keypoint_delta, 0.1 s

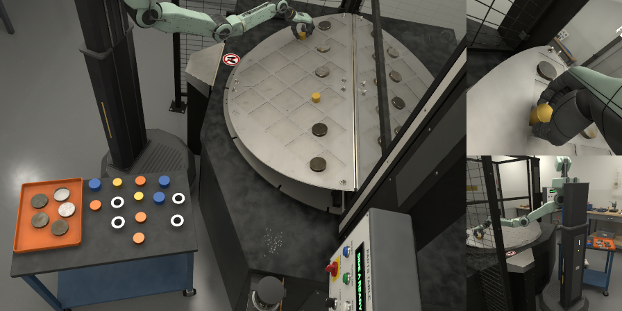R 495 1332 1769, 26 97 -4, 92 -23 32, 30, tips 19 31 148, 31 80 150, 7 80 149, -14 52 67. Base. Camera 2292, 8 81 58, 100 -9 0

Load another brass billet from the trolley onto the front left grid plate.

R497502500513496504486503494t504536487i498481494m500483493r500500500 B500500500
